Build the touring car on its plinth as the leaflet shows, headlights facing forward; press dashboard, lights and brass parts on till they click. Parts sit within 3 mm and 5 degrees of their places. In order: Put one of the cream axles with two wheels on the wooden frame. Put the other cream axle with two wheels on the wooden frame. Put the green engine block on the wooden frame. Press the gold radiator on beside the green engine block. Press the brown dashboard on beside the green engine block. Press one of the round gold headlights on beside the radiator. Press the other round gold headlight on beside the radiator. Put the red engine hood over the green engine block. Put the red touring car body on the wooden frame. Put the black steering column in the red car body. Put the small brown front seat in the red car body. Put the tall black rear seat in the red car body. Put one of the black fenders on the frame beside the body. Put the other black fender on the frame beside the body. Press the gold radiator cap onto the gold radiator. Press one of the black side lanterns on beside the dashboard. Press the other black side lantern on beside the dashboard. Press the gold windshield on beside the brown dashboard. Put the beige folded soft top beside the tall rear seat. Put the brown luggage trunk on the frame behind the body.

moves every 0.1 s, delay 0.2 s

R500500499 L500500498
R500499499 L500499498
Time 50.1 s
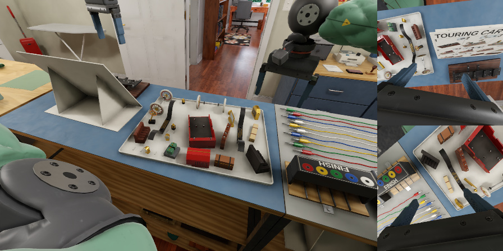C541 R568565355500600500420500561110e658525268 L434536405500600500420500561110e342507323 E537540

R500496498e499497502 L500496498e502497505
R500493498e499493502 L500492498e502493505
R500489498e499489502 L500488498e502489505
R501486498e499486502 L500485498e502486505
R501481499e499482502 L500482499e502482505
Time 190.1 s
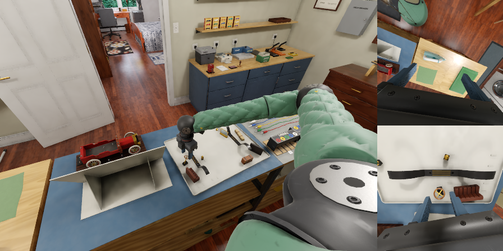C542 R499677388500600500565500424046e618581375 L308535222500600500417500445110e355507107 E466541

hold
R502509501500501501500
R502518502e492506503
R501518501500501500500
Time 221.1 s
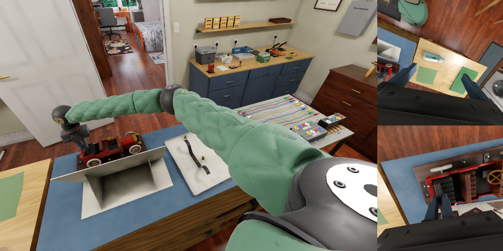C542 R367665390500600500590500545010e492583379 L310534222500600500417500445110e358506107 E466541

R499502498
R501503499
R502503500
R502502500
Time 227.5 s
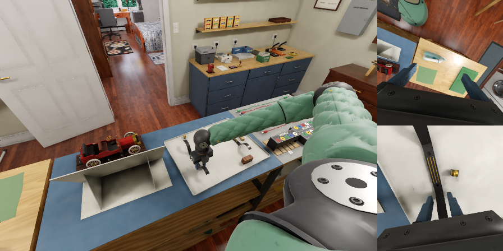C542 R518691378500600500589500546034e629576369 L308535222500600499417500445110e355507107 E466541

hold
hold
hold
hold
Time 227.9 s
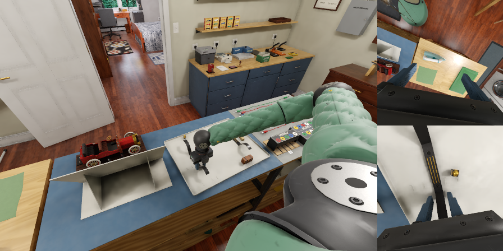C542 R518691379500600500589500546026e629576369 L308534222500600500417500445110e355507107 E466541

hold
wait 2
R497489502500498501500
R491479507500495501500
R478473519500489500500e482493514
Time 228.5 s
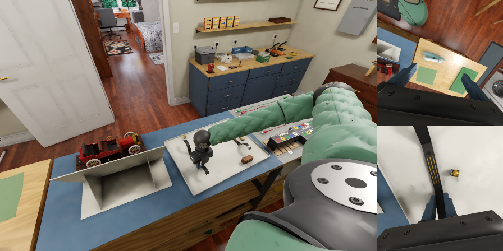C542 R518691379500600500589500546019e629576369 L308535222500600500417500445110e355507107 E466541

R464472529500483500500
R454473536500479500500
R450476537500477500500
R447477534501475500500e450498527
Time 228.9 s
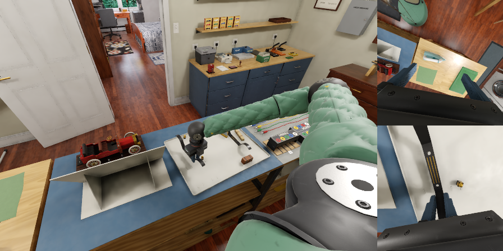C542 R508681386500600499581501559019e623574374 L308534222500600500417500445110e355507108 E466541

R447476530501475500500
R444475526501474500500
R443476520500474501500
R440476513500474501500
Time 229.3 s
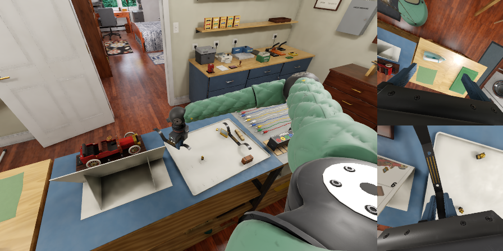C542 R487672400500600499555500584019e604573384 L308535222500600499417500445110e356507107 E466541

R439476507501473501500e438494518
R438481499501473500500
R437486493500473500500
R438492487500475500500
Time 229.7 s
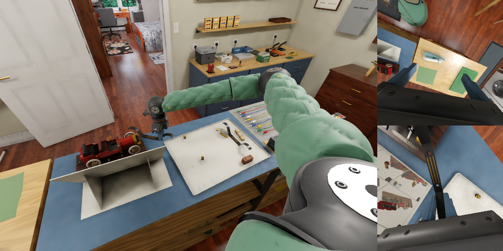C542 R462662407500600499520501598019e582572392 L309535221500600499417500445110e356507107 E466541

R437494483500475501500
R443498481500477501500
R449503481500479501500e442507498
R459511483500483501500e450507497
